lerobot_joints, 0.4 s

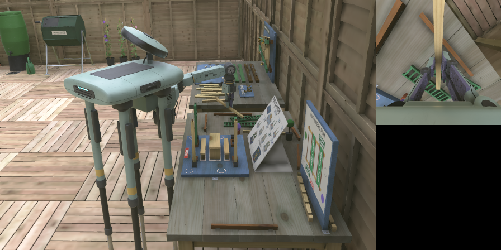R joints -41 99 82 78 85 101 -123, 818 19 93, 1 3 -100, 100 -10 0, 14. Torso joints 615. Base. Camera -1053 -1433 962, 66 64 -39, 69 -72 -4
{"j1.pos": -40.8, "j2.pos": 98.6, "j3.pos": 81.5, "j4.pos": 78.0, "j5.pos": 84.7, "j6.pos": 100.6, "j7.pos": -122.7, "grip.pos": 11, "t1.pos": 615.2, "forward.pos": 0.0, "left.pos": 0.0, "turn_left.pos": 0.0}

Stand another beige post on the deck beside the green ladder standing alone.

{"j1.pos": -43.6, "j2.pos": 103.4, "j3.pos": 84.3, "j4.pos": 87.3, "j5.pos": 83.2, "j6.pos": 98.9, "j7.pos": -112.3, "grip.pos": 0, "t1.pos": 615.9, "forward.pos": -0.2, "left.pos": -0.1, "turn_left.pos": 0.0}
